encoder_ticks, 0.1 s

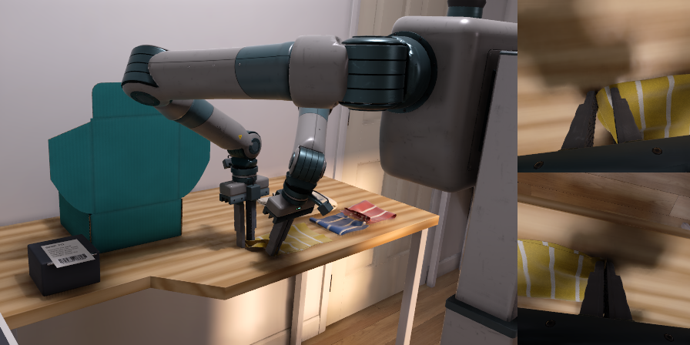R joints 83 -9 -124 114 -128 78 -46, 409 103 19, 36 0 -93, -2 100 -1, 3. L joints 86 27 -122 109 -101 58 85, 494 120 13, -7 -3 -100, 0 -100 3, 22. Torso joints 806. Base. Camera -420 916 547, 71 -65 -27, -66 -75 6
2990,1943,637,3346,592,2940,1530,3,3032,2358,661,3289,899,2712,3010,22,806,0,0,2048

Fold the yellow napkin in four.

2991,1943,638,3346,593,2940,1530,4,3027,2352,662,3279,907,2712,3004,19,806,0,0,2048
